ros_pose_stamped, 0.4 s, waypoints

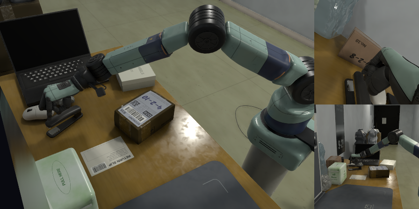R 519 665 78, 6 50 -87, 12 86 50, 0, tips 21 44 80, 18 47 124, 6 44 74, -10 40 66, -22 39 60. Camera -165 808 712, 54 -50 -67, -65 -76 4
pose: {position: {x: 0.5189, y: 0.6649, z: 0.0782}, orientation: {x: 0.067, y: 0.964, z: 0.258, w: 0.015}}
gripper: {position: 0.0000}
thumb: {thumb_x: 0.0207, thumb_y: 0.0438, thumb_z: 0.0803}
index: {index_x: 0.0177, index_y: 0.0475, index_z: 0.1245}
middle: {middle_x: 0.0059, middle_y: 0.0440, middle_z: 0.0739}
ring: {ring_x: -0.0098, ring_y: 0.0399, ring_z: 0.0662}
little: {little_x: -0.0219, little_y: 0.0386, little_z: 0.0598}

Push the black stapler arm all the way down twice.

pose: {position: {x: 0.5191, y: 0.6653, z: 0.0338}, orientation: {x: 0.067, y: 0.963, z: 0.259, w: 0.015}}
thumb: {thumb_x: 0.0209, thumb_y: 0.0443, thumb_z: 0.0805}
index: {index_x: 0.0175, index_y: 0.0480, index_z: 0.1245}
middle: {middle_x: 0.0059, middle_y: 0.0440, middle_z: 0.0738}
ring: {ring_x: -0.0098, ring_y: 0.0399, ring_z: 0.0661}
little: {little_x: -0.0221, little_y: 0.0385, little_z: 0.0596}
